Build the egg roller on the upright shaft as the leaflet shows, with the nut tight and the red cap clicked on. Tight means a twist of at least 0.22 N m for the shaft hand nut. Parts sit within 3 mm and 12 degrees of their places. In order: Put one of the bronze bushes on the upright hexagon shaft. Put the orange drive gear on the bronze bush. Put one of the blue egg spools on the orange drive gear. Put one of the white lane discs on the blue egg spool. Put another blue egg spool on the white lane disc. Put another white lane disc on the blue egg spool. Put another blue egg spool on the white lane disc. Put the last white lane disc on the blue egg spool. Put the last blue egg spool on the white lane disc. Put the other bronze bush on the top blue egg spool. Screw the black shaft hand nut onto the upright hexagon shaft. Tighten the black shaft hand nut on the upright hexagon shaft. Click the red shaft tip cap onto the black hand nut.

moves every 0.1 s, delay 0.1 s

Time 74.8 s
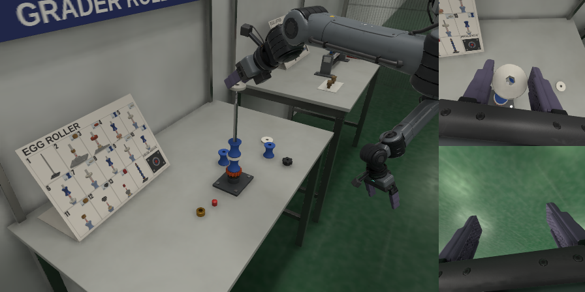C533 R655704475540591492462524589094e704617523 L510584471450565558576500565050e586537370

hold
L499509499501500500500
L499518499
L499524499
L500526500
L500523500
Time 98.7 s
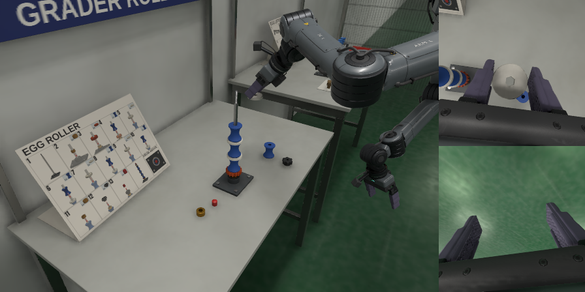C533 R655704475540591492462524589094e704617522 L525604501451580533556500583050e568557406

L483460471500499500500e502455478
L482462469500499500500e505463475
L481466467500499500500e508476476
L480477464e511488476
L478489462500499500500
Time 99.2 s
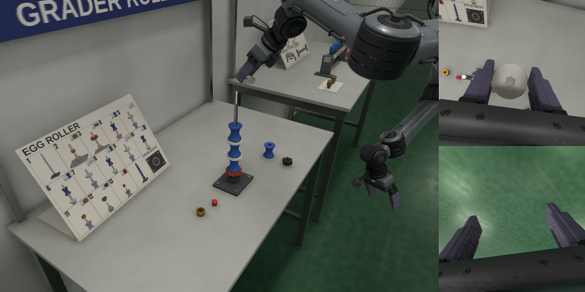C533 R656704475540591492462524589094e704618523 L516583484450580532554500584050e570537394

L481502467
L487506476
L493505488
hold
hold
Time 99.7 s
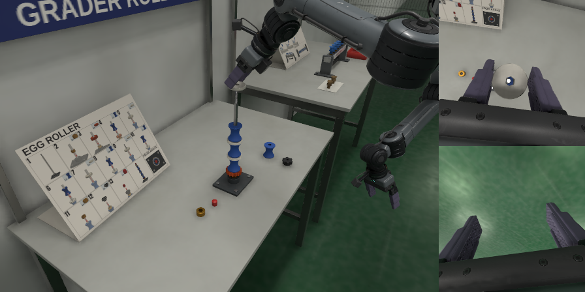C533 R656704475540591492462524589094e704617523 L508584471450581532554500584050e575537384

L500500500
L500502499
L500511500
L500521500
L500526500
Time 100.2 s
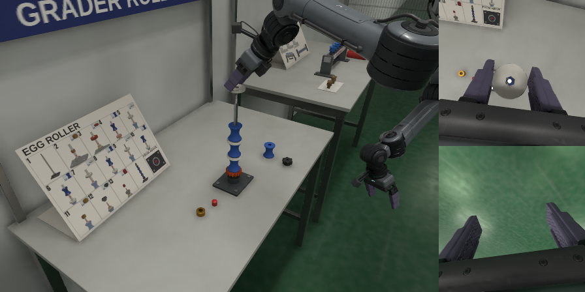C533 R655704475540591492462524589094e704617523 L508587471450581532554500584050e575538384

L501525500
L500521500501501501500
L500517500
L500519500500500500500
L500524500
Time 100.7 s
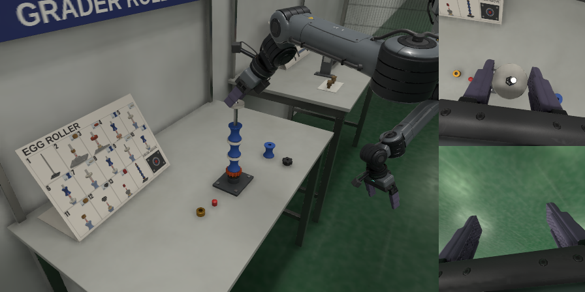C533 R655704475540591492462524589094e704617523 L508599471450580532554500584050e577543382

L500530500
L500532500
L501526501
L500517500
L500509500
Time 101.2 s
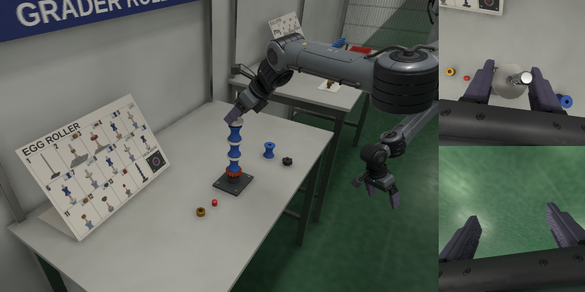C533 R656704475540591492462524589094e704617523 L508614471450580532554500584050e577549382

hold
hold
hold
L501501500500500500517
hold
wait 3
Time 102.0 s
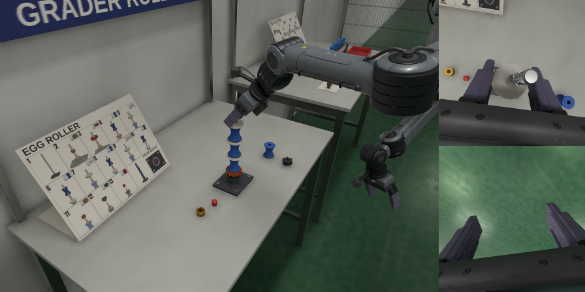C533 R655704475540591492462524589094e704617523 L508615471450580532554500584051e577550382

hold
L506496496
L518491488
L531492484500501499500e515489476
L542497487499503499500
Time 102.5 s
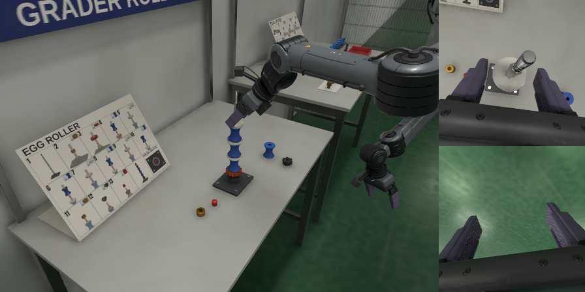C533 R655704475540591492462524589094e704617523 L512613469450580532554500584067e580549379

L543508500498506498500
L538524517498509497500
L532534529497510497500
L530537533497511497500
L528536533497511497500
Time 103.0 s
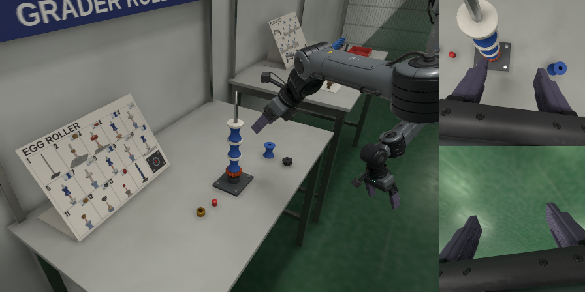C533 R655704475540591492462524589094e704617522 L533622472457583535564501577067e582550376

L528536532497511497500
L527536534497511497500
L524536536497511497500e488519533
L517533539497511497500e487517538
L509530542497511497500e488517544
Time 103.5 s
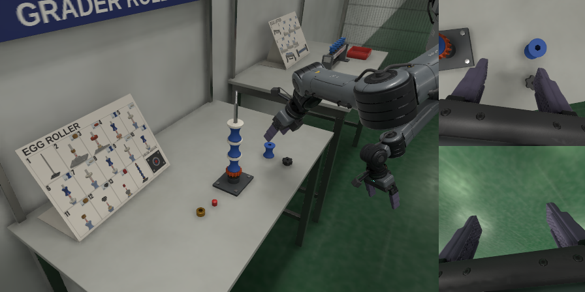C533 R656704475540591493462524589094e704617522 L548642491470587538579501561067e575561392

L501524540498510498500e490513543
L495516533498508498500e493508536
L493509520499505499500e496504524
L496503508
hold
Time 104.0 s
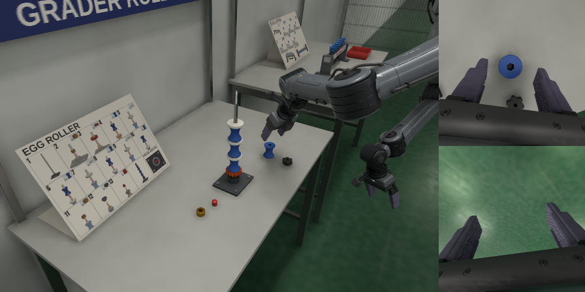C533 R655704475540591493462524589094e704617522 L548653510480590538588500548067e571567412

L500499500500500500500
hold
hold
hold
L499509503
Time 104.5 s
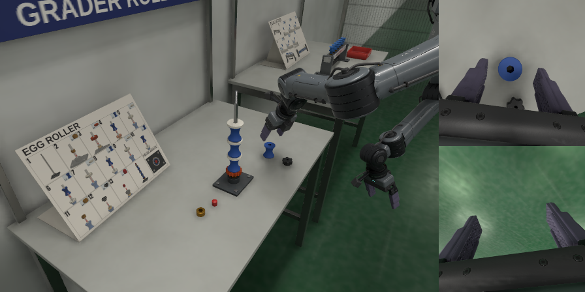C533 R655704475540591492462524589094e704617522 L548653510480590538588500547067e570567413

L497518507
L497521508
L497519506
L498517503
L499514501
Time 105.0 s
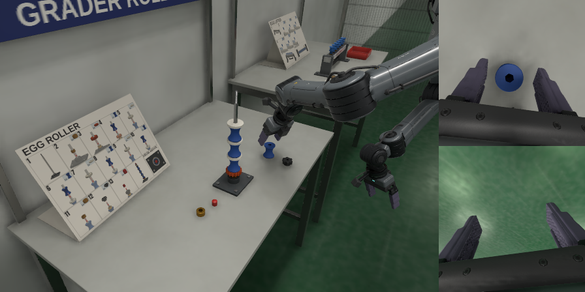C533 R656704475540591492462524589094e704617522 L547661513480590538588500547067e571571417

L500508500
hold
hold
L500500499500500500460
L500500500500500500460
L500500500500500500460
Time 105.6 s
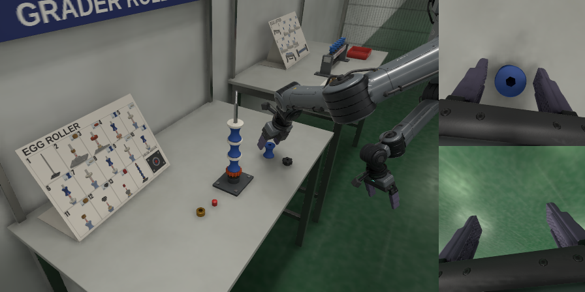C533 R655704475540591492462524589094e704617522 L546665513480590538588500547067e572573418

hold
L500499500500500500460
L500500500500500500460
L500500500500500500490
L500500500500500500490
L500499500500500500490
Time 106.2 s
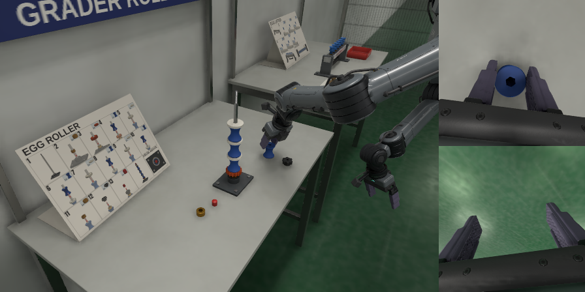C533 R655704475540591492462524589094e704617522 L546665513480590538588500547042e572573418

hold
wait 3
L500486500
L499470499
L493458495500499500500
L489454490499498500500
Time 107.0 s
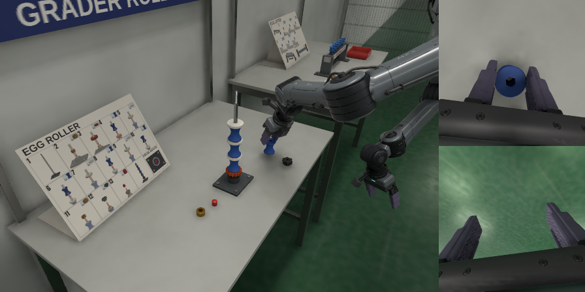C533 R656704475540591492462524589094e704617522 L546659513479590538588500547042e571570416

L487452487499497500500
L486452486500497500500
L485453485500497499500
L484452485500497499500
L484452485500497500500
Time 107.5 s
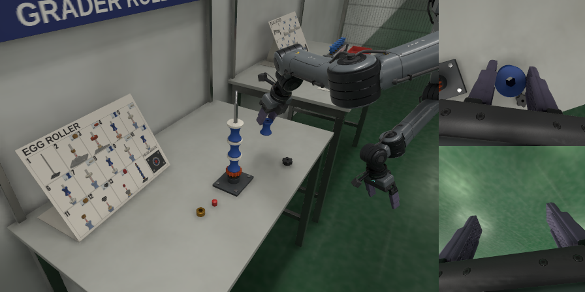C533 R656704475540591492462524589094e704617522 L539633506477590537586500552042e568558409

L484453485499497500500
L485453485
L484452485500497500500
L484452485500497500500e499472493
L484453485500497500500e500464492
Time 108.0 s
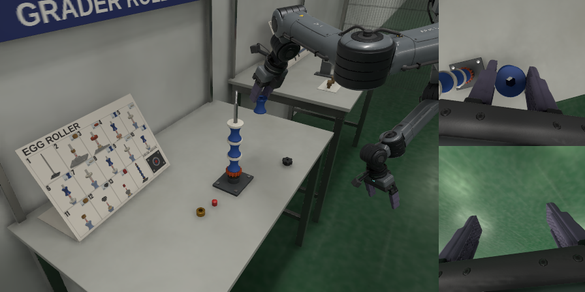C533 R655704475540591492462524589094e704617522 L531606498475590536583500556042e567545403

Re499499499 L484454484500497500500e502458492
L483454482500497500500e505458491
L481457479500497500500e507463491
L479460476500497500500e509464491
L476474470500497500500e510474488
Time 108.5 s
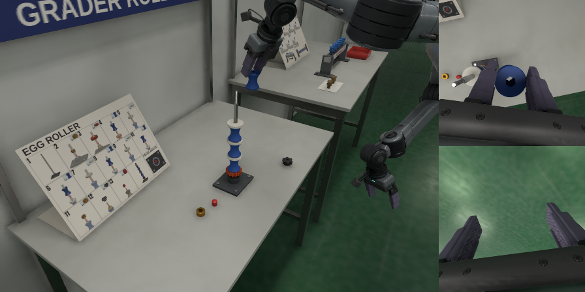C533 R655704475540591492462524589094e704617522 L521581488473590534579500561042e569524398

L475489466500497500500
L479501469500497500500
L486506477499498500500
L492506488
hold
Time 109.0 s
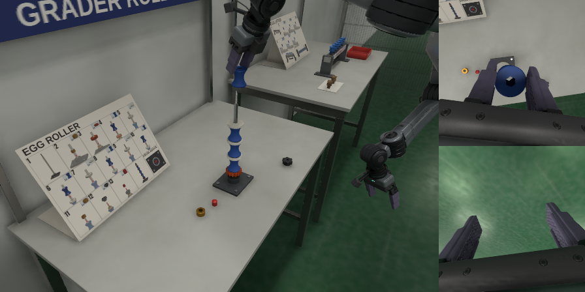C533 R655704475540591492462524589094e704617522 L510575472472590533576500565042e573519391

L500500500
hold
hold
hold
L499507500501500500500
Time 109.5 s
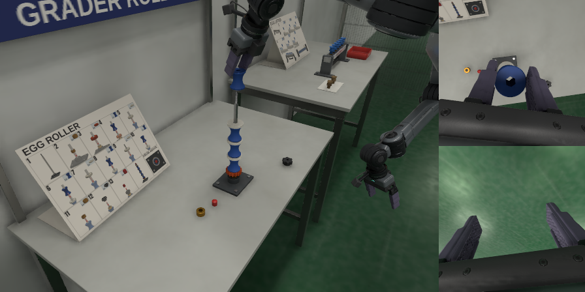C533 R656704475540591492462524589094e704617522 L509576471472590532576501565042e573519391

L498515500
L499522500
L500525500
L500523500
L500519500
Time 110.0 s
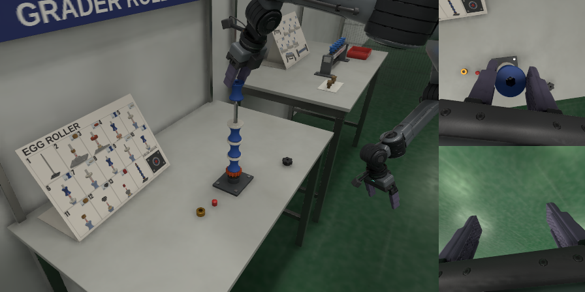C533 R655704475540591492462524589094e704617522 L509586471472590533576500565042e573523390

L500518500
L500520501
L500526500
L500530500e499509500
L500526500
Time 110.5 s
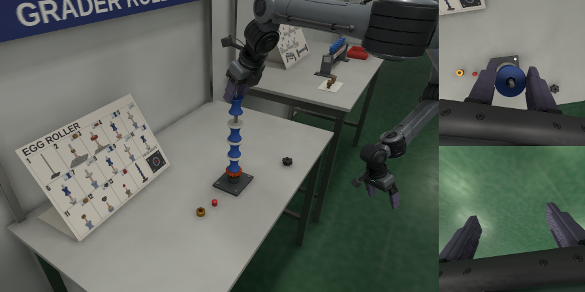C533 R655704475540591492462524589094e704617522 L509598471472590533576500565042e572528390

L500517500
L500508500
L500502500
hold
hold
L500500500500500499517
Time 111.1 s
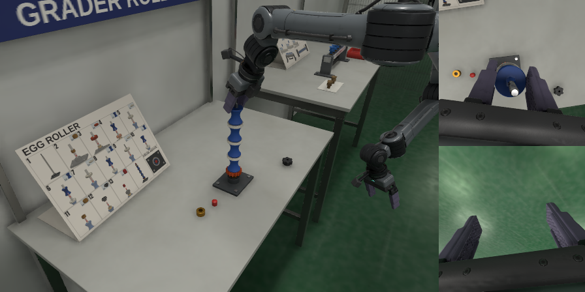C533 R655704475540591492462524589094e704617522 L509605471472590533576500565042e572531390

hold
hold
hold
hold
hold
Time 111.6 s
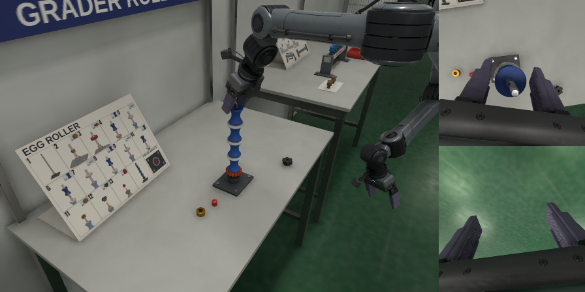C533 R655704475540591492462524589094e704617522 L509605472473590533576499565060e572531390

L502499498
L509494490
L516491480
L519498469500498501500
L518510464500495500493
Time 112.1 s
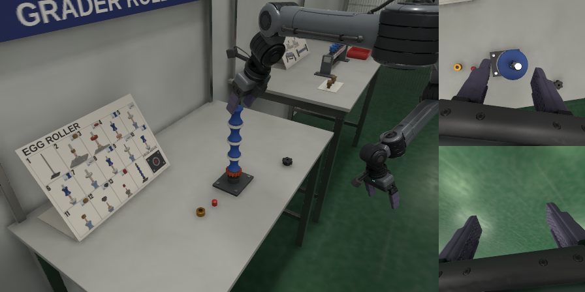C533 R655704475540591492462524589094e704617522 L514602465472590533576500565059e575530385

L510528469501492500500
L500542477501490500500
L494548480500489500500
L491547480500489501500
L488546480500489501500e499514502
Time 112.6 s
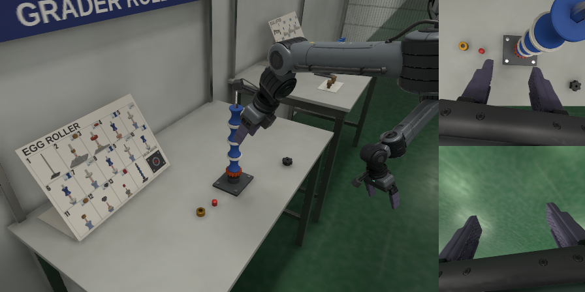C533 R655704475540591492462524589094e704617522 L516621451466590528563500577052e582537374

L484545479500488501500e496512506
L477542480501488501500
L472540481501489501500
L468537482500489501500
L464534482500489501500
